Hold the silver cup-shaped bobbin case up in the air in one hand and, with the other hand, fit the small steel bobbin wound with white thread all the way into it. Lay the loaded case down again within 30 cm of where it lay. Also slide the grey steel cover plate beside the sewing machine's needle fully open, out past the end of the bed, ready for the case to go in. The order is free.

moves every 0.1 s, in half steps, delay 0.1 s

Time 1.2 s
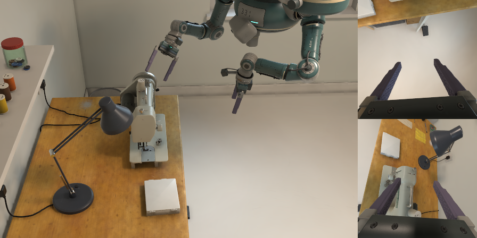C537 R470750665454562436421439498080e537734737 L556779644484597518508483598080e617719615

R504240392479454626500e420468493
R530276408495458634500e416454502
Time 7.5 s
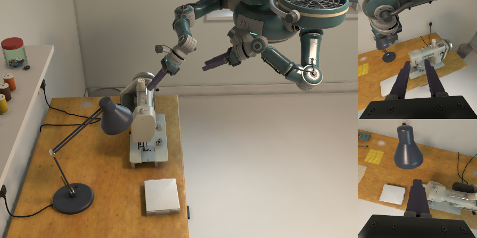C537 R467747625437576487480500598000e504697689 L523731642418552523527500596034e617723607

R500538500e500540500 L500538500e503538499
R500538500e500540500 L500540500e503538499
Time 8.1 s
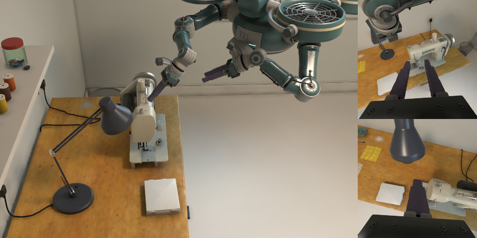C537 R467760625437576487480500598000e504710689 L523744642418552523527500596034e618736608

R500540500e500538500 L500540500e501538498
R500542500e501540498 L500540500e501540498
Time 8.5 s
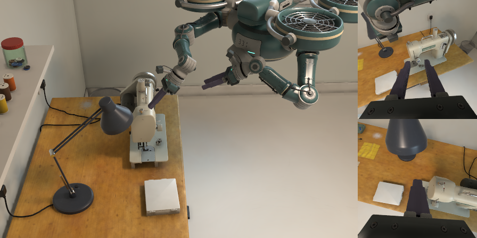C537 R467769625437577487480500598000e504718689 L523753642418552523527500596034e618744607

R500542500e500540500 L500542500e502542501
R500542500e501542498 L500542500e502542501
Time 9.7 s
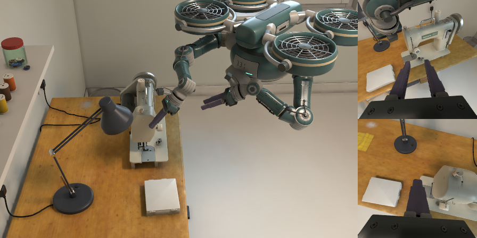C537 R467794625437576487480500598000e504744689 L523778642418552523527500596034e618770607

R500542500e501542498 L500542500e502542501
R500540500e501540498 L500540500e502540501
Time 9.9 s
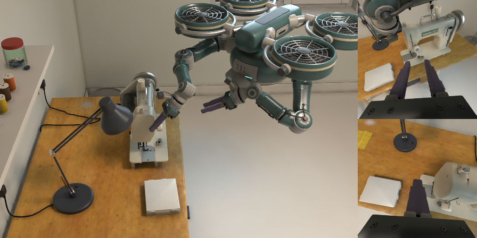C537 R467798625437576487480500598000e504748689 L523782642418552523527500596034e618774607

R500536500e500536500 L500538500e500538500
R500538500e500538500 L500538500e500538500
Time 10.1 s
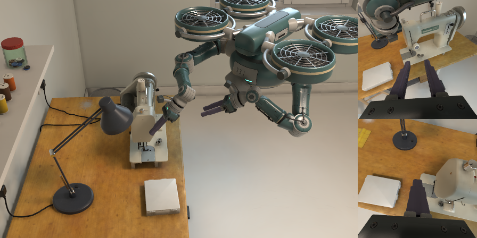C537 R467803625437576487480500598000e504753689 L523787642418552523527500596034e618779608

R500538500e500538500 L499536502e500538500
R500536500e500536500 L500536500e501536498
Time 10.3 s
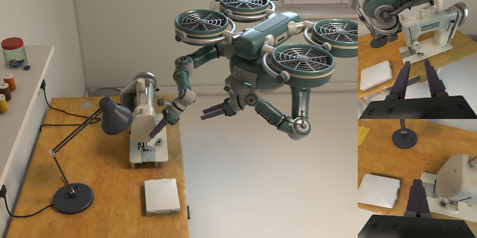C537 R467807625437576487480500598000e504757689 L523791642418552523527500596034e618783608

R500536500e500536500 L500536500e501538498
R500540500e500540500 L500540500e501540498
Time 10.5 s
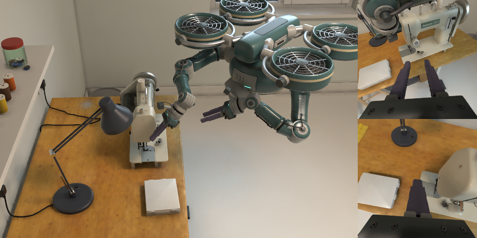C537 R467811625437577487480500598000e504761689 L523795642418552523527500596034e618787608

R500542500e500542500 L500542500e500542500
R500540500e500540500 L500540500e500542500
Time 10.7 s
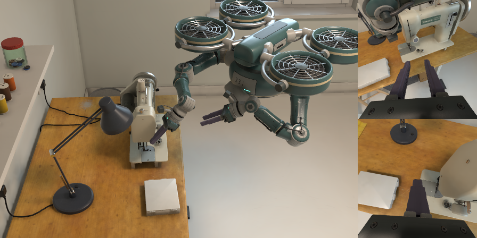C537 R467815625437577487480500598000e504765689 L523799642418552523527500596034e618791608

R500540500e500540500 L500540500e500542500
R500540500e500540500 L500540500e502540501
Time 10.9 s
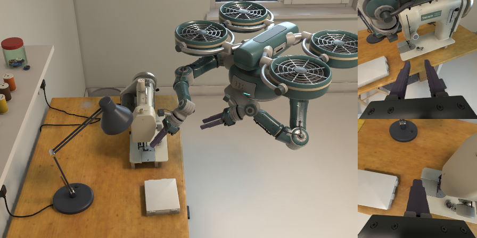C537 R467819625437577487480500598000e504769689 L523804642418552523527500596034e618796608

R500538500e500540500 L500538500e501538498
R500536500e500538500 L500536500e499538497
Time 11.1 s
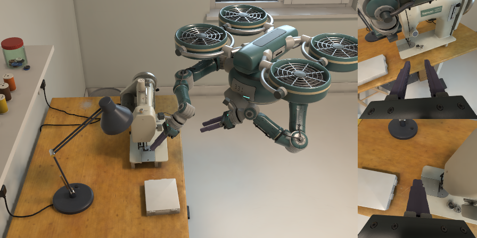C537 R467824625437576487480500598000e504774689 L523808642418552523527500596034e618800608

R500532500e500536500 L500534500e497538497
R500528500e500534500 L500528500e497534497
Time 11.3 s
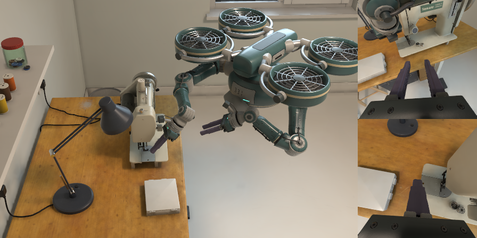C537 R467828625437577487480500598000e504778689 L523812642418552523527500596034e617804607

R500520500e500524500 L500520500e498526499
R500514500e500514500 L500514500e500516500
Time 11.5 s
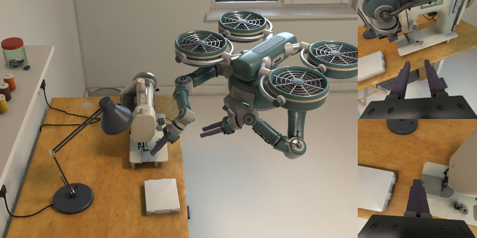C537 R467830625437577487480500598000e504782689 L523815642418552523527500596034e617808607

R500508500e500508500 Le500508500
L500504500
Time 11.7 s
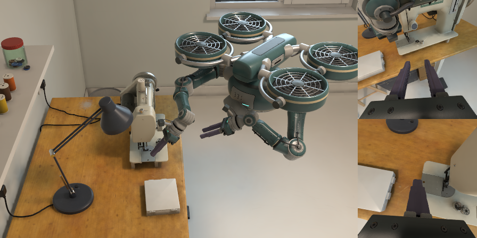C537 R467832625437576486480500598000e504783689 L523816642418552523527500596034e617810607

R500502500
hold
hold
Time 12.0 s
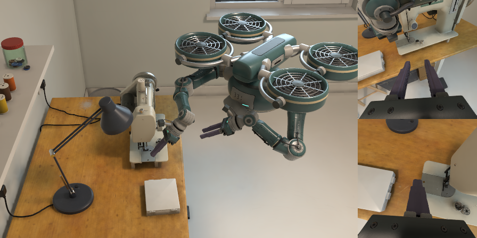C537 R467832625437576487480500598000e504784689 L523816642418552523527500596034e617810607

hold
R496520518
R494536534
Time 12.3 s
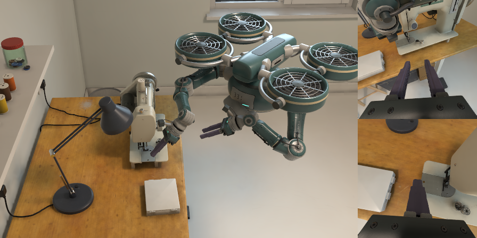C537 R467832625437576486480501598000e504784689 L523816642418552523527500596034e617810607

R493538536
R495528526
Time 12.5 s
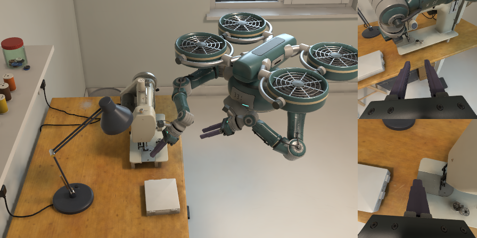C537 R466836630437576486480500598000e502786692 L523816642418552523527500596034e617810607

R498516514
hold
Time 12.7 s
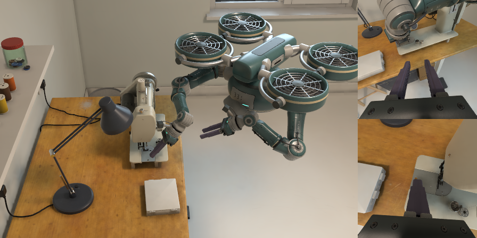C537 R466839632437576487480500598000e500787695 L523816642418552523527500596034e617810607

R500502500
hold
hold
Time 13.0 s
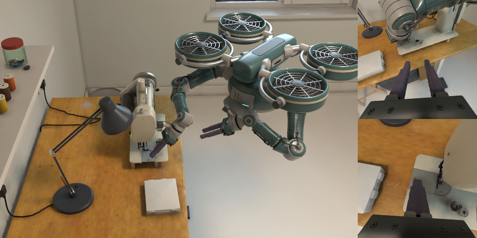C537 R466839632437576487480500598000e500788696 L523816642418552523527500596034e617810607

hold
R500502500
R500506500
R500510500
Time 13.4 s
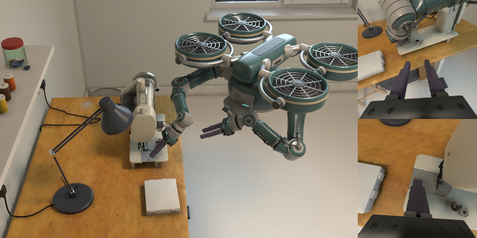C537 R466840632437576487480500598000e500788696 L523816642418552523527500596034e617810607

R500512500
R500510500
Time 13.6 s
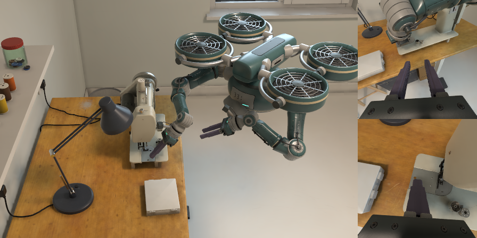C537 R466840632437576486480501598000e500788696 L523816642418552523527500596034e617810607

R500510500
R500500500
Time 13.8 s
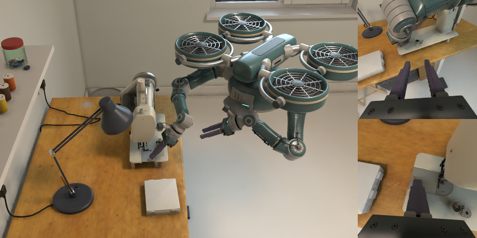C537 R466841632437576486480501598000e500789695 L523816642418552523527500596034e617810607

hold
hold
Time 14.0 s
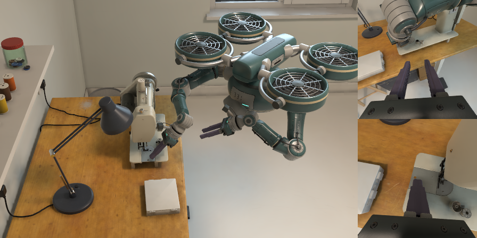C537 R466841632437576486480500598000e500789695 L522816642418552523527500596034e617810607

hold
hold
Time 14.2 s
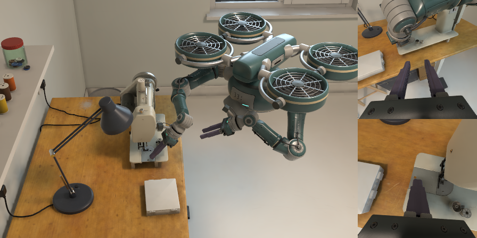C537 R466841632437576487480500598000e500789695 L523816642418552523527500596034e617810607

hold
R500512500
R500520500
R502522496
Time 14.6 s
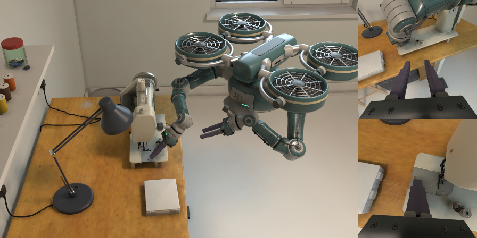C537 R465841632437576486480501598000e500789695 L523816642418552523527500596034e617810607

R502522490
R503522479
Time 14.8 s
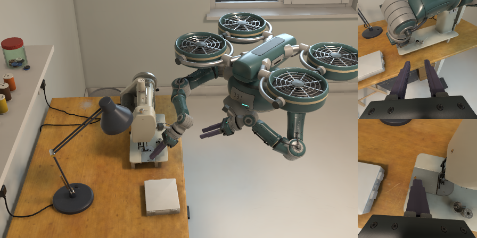C537 R465841631436576486480501598000e501789695 L522816642418552523527500596034e617810607

R502522470
R503522464
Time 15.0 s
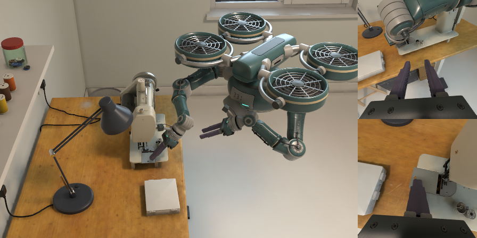C537 R466841629436576486480501598000e502789693 L522816642418552523527500596034e617810607

R504522462
R503522464
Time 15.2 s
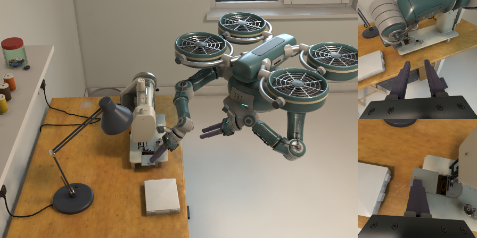C537 R466841625436576486480501598000e505789688 L522816642418552523527500596034e617810607

R502522466
R501522472502500496500
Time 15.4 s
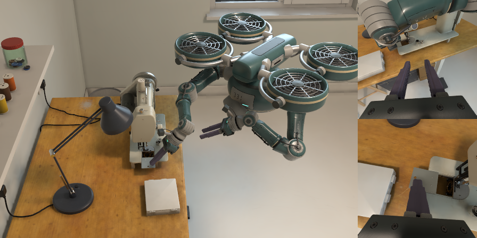C537 R466841621436576486480500598000e509789684 L522816642418552523527500596034e617810607

R503524477
hold
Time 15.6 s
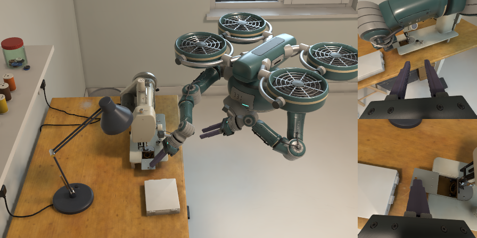C537 R466841618436576488481499598000e514788679 L522816643418552523527500596034e617810607

R506524487
hold
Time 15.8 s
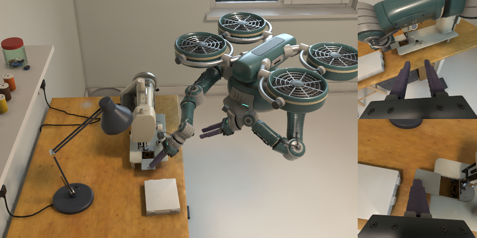C537 R466841617435576489481499598000e516788678 L522816643418552523527500596034e617810607

hold
R507498494
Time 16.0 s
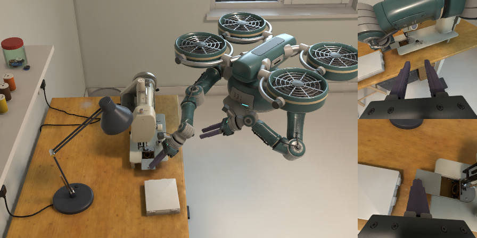C537 R466841617435575489481499598000e516788677 L522816643418552523527500596034e617810607

R509474495498496495534
R514468508498492499500
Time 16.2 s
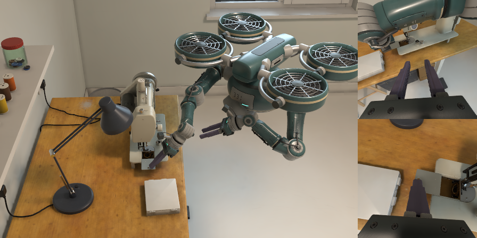C537 R466841616436576488480499598000e516788678 L522816642418552523527500596034e617810607

R522478525498488499500
R531486538500482500500
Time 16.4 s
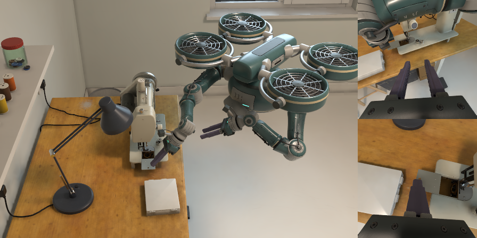C537 R468837617437576486478500597000e512786680 L523816642418552523527500596034e617810607

R543486545500478500500
R551486553500474500500
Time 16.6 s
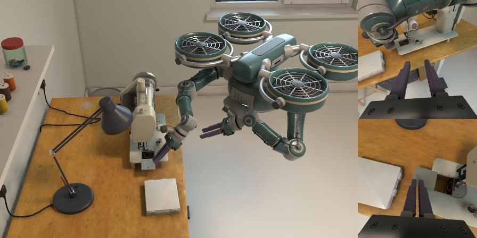C537 R471836621438576481471500596009e505786687 L523816642418552523527500596034e617810607

R555482559500472500500
R560480566500468500500
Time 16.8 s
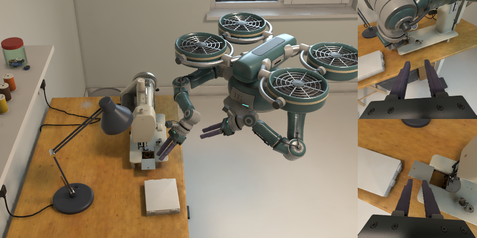C537 R476834626440576475462500593027e500786695 L523816642418552523527500596034e617810607

R557482569500466500500
R543486570500466500500
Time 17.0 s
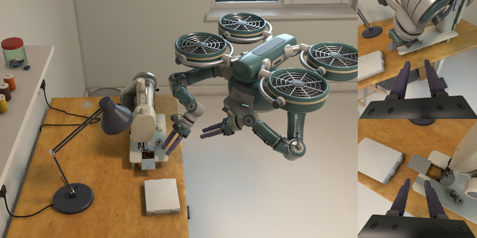C537 R483832633443576468451501587034e496785704 L523816642418552523527500596034e617810607

R516492568500466500500
R490500568502466501500
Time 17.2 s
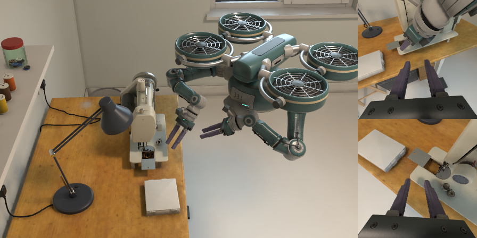C537 R488830641448575460441501580034e493785714 L523816642418552523527500596034e617810607

R472504568502464501500
R464504567500464500500
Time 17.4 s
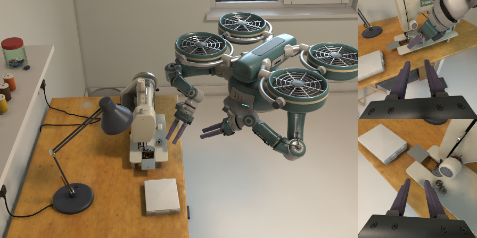C537 R487830648453575454431501572034e492784726 L523816642418552523527500596034e617810607

R463504563499466502500
R469504556499470502500
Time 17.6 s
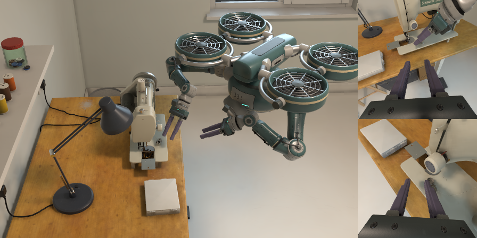C537 R483830655459575448422500562034e494782740 L523816642418552523527500596034e617810607

R473502545499476502500
R479502532500482500500
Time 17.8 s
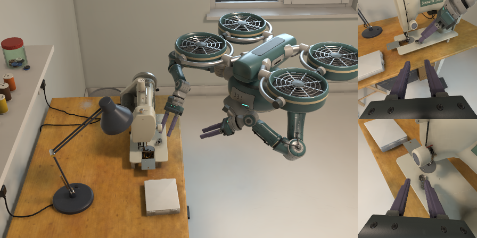C537 R479830661465575443415500553034e497780750 L523816642418552523527500596034e617810607

R490502517500490500500
hold
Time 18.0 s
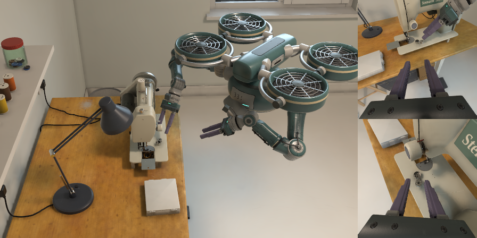C537 R477831665469574441412500547034e500779755 L523816642418552523527500596034e617810607

R500500500
hold
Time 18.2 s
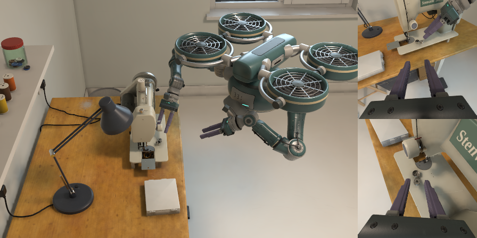C537 R477831666470574440411500545034e501779757 L523816642418552523527500596034e617810607

hold
R498510495
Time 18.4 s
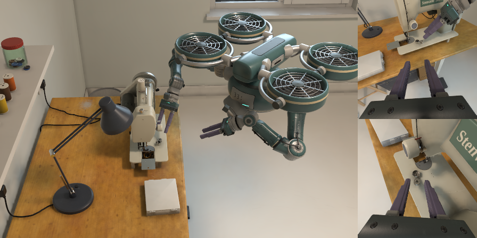C537 R476831666470574440411500545034e501779757 L523816642418552523527500596034e617810607

R494524489
R491530485
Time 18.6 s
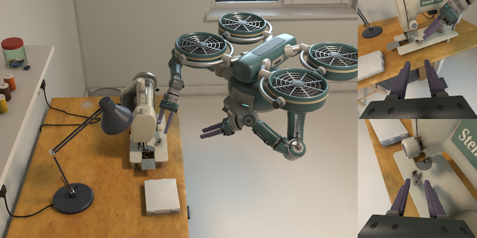C537 R476832665470574440411500545034e500779756 L523816642418552523527500596034e617810607

R491530485
R493526486
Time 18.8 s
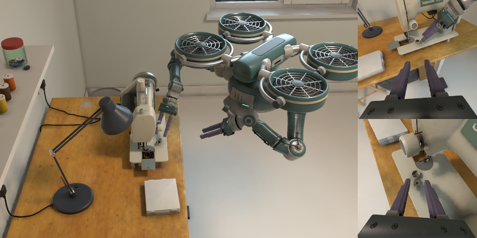C537 R475835663470574440411500545034e499780754 L523816642418552523527500596034e617810607

R494522489
R496512494
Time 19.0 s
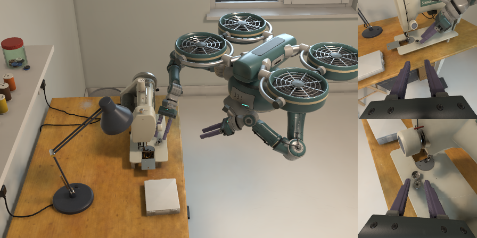C537 R474838662470574440411500545034e498781752 L523816642418552523527500596034e617810607

hold
hold
